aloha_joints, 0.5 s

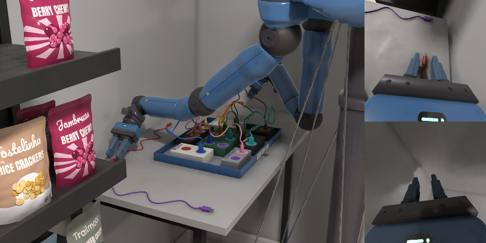R joints 40 -6 132 0 -86 -34, 403 -488 897, 49 -41 -77, 20 91 -36, 32. L joints -15 43 40 -52 -98 -75, 644 243 827, 0 81 -58, 100 0 0, 31. Torso joints 611. Base. Camera -293 1459 1468, 45 -83 -33, -88 -48 -1
[-0.267, 0.749, 0.692, -0.915, -1.708, -1.304, 0.33, 0.703, -0.100, 2.302, 0.004, -1.504, -0.600, 0.34, 0.611, 0.000, 0.000, 0.000]

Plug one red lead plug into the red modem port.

[-0.265, 0.769, 0.620, -0.908, -1.673, -1.267, 0.33, 0.702, -0.099, 2.300, 0.003, -1.503, -0.599, 0.34, 0.611, 0.000, 0.000, 0.000]
